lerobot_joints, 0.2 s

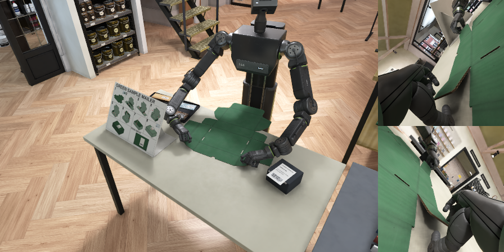R joints 35 28 -30 55 103 -57 -93, 604 -183 13, 28 36 -89, 28 85 44, 27, tips 13 12 90, 13 66 92, 5 36 63, -9 34 56, -18 33 50. L joints 32 29 -30 63 98 -46 -82, 613 176 15, 34 -31 -89, -42 80 -43, 26, tips 13 -12 91, 13 -66 91, 5 -37 62, -8 -34 56, -18 -33 50. Torso joints 752. Base. Camera 1547 428 1023, -67 -41 -62, -50 87 -5
{"right_j1.pos": 35.4, "right_j2.pos": 28.0, "right_j3.pos": -30.1, "right_j4.pos": 54.8, "right_j5.pos": 103.3, "right_j6.pos": -57.5, "right_j7.pos": -93.1, "right_grip.pos": 33, "right_thumb_x.pos": 12.9, "right_thumb_y.pos": 12.3, "right_thumb_z.pos": 90.4, "right_index_x.pos": 13.1, "right_index_y.pos": 66.5, "right_index_z.pos": 91.6, "right_middle_x.pos": 5.3, "right_middle_y.pos": 36.5, "right_middle_z.pos": 62.5, "right_ring_x.pos": -8.5, "right_ring_y.pos": 33.5, "right_ring_z.pos": 55.9, "right_little_x.pos": -18.2, "right_little_y.pos": 32.7, "right_little_z.pos": 50.5, "left_j1.pos": 31.7, "left_j2.pos": 29.1, "left_j3.pos": -30.5, "left_j4.pos": 63.1, "left_j5.pos": 98.2, "left_j6.pos": -46.4, "left_j7.pos": -82.3, "left_grip.pos": 33, "left_thumb_x.pos": 13.1, "left_thumb_y.pos": -12.4, "left_thumb_z.pos": 90.8, "left_index_x.pos": 13.5, "left_index_y.pos": -65.9, "left_index_z.pos": 91.4, "left_middle_x.pos": 5.5, "left_middle_y.pos": -36.7, "left_middle_z.pos": 62.2, "left_ring_x.pos": -8.4, "left_ring_y.pos": -33.7, "left_ring_z.pos": 55.6, "left_little_x.pos": -18.3, "left_little_y.pos": -32.6, "left_little_z.pos": 50.0, "t1.pos": 752.2, "forward.pos": 0.0, "left.pos": 0.0, "turn_left.pos": 0.0}

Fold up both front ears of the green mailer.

{"right_j1.pos": 35.8, "right_j2.pos": 28.0, "right_j3.pos": -33.4, "right_j4.pos": 60.0, "right_j5.pos": 98.4, "right_j6.pos": -54.4, "right_j7.pos": -85.6, "right_grip.pos": 27, "right_thumb_x.pos": 13.4, "right_thumb_y.pos": 17.9, "right_thumb_z.pos": 89.4, "right_index_x.pos": 14.1, "right_index_y.pos": 59.8, "right_index_z.pos": 89.6, "right_middle_x.pos": 5.3, "right_middle_y.pos": 37.2, "right_middle_z.pos": 62.1, "right_ring_x.pos": -8.5, "right_ring_y.pos": 33.5, "right_ring_z.pos": 54.3, "right_little_x.pos": -17.3, "right_little_y.pos": 32.8, "right_little_z.pos": 49.6, "left_j1.pos": 33.2, "left_j2.pos": 29.2, "left_j3.pos": -34.7, "left_j4.pos": 67.0, "left_j5.pos": 92.0, "left_j6.pos": -43.9, "left_j7.pos": -73.6, "left_grip.pos": 25, "left_thumb_x.pos": 13.1, "left_thumb_y.pos": -16.4, "left_thumb_z.pos": 90.3, "left_index_x.pos": 13.5, "left_index_y.pos": -62.0, "left_index_z.pos": 90.9, "left_middle_x.pos": 4.6, "left_middle_y.pos": -36.7, "left_middle_z.pos": 62.1, "left_ring_x.pos": -8.4, "left_ring_y.pos": -33.7, "left_ring_z.pos": 54.6, "left_little_x.pos": -18.1, "left_little_y.pos": -32.6, "left_little_z.pos": 50.3, "t1.pos": 752.2, "forward.pos": 0.1, "left.pos": 0.0, "turn_left.pos": 0.0}
